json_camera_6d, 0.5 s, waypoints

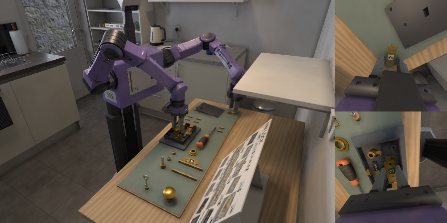R 50 72 1095, 3 86 50, -86 -24 46, 27. L 390 -20 1286, 2 87 50, -23 -48 85, 37. Base. Camera 679, -3 -87 -50
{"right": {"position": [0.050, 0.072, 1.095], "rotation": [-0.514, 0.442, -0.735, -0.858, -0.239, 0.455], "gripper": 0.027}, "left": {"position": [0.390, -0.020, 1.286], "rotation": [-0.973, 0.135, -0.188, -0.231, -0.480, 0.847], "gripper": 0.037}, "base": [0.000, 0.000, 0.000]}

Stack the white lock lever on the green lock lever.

{"right": {"position": [0.048, 0.079, 1.099], "rotation": [-0.513, 0.443, -0.735, -0.858, -0.238, 0.455], "gripper": 0.017}, "left": {"position": [0.389, -0.021, 1.286], "rotation": [-0.973, 0.135, -0.189, -0.231, -0.480, 0.847], "gripper": 0.037}, "base": [0.000, 0.000, 0.000]}
